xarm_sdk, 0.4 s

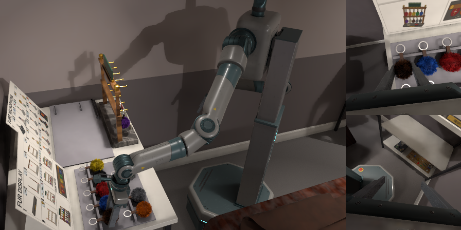R 260 -64 741, 24 54 -80, 96 -22 14, 128. L 295 934 820, 17 19 -97, 73 -68 0, 55. Base. Camera -236 1556 1828, 35 -76 -54, -90 -44 5
right.set_servo_cartesian([259.9, -64.3, 741.5, 170.0, -35.4, 82.9])
right.set_gripper_position(850)
left.set_servo_cartesian([294.8, 933.8, 819.9, -179.8, -14.9, 47.1])
left.set_gripper_position(365)
base.move(0.0, 0.0, 0.0)

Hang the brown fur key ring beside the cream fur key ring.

right.set_servo_cartesian([259.7, -64.6, 741.5, 170.0, -35.4, 82.9])
left.set_servo_cartesian([298.2, 916.4, 871.6, -179.9, -16.8, 47.4])
left.set_gripper_position(299)
base.move(-0.1, 0.0, 0.0)
